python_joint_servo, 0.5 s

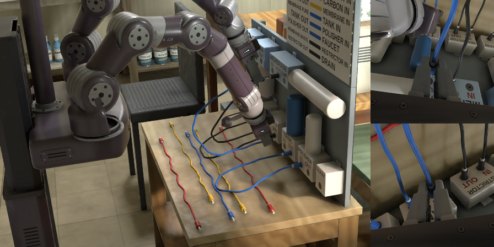R joints -16 44 41 64 -93 -15 118, 572 17 98, 39 38 -84, 1 91 41, 12. L joints -22 29 8 94 -19 28 37, 548 27 300, 40 0 -92, 0 100 0, 12. Torso joints 768. Base. Camera 7 -1563 903, 18 90 -40, 97 -22 -6
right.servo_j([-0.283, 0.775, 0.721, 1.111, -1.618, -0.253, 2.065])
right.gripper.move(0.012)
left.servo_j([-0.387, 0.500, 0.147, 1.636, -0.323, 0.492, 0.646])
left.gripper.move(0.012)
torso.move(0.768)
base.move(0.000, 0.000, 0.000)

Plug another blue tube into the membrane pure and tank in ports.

right.servo_j([-0.281, 0.932, 0.643, 1.021, -1.628, -0.256, 2.073])
right.gripper.move(0.001)
left.servo_j([-0.359, 0.632, 0.122, 1.494, -0.291, 0.509, 0.575])
left.gripper.move(0.000)
